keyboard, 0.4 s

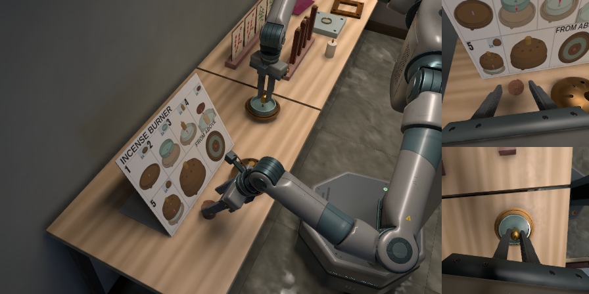R 187 985 1150, 0 100 0, 76 -1 -65, 25. L 3 990 683, -50 83 26, 47 0 88, 75. Camera 1867, 2 74 67, 100 -3 0

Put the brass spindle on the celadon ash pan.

R> d1 f1 w1 x24
